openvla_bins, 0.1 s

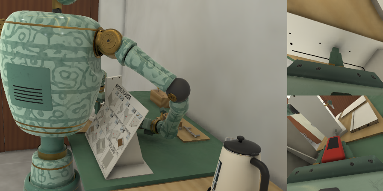R -40 135 1583, -75 -7 66, 62 28 73, 42. L -257 91 1774, -8 95 30, 77 25 -59, 0. Base. Camera 644, 7 -96 -28

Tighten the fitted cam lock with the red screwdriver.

128 128 128 128 128 128 74 128 128 128 128 128 128 1 128 128 128
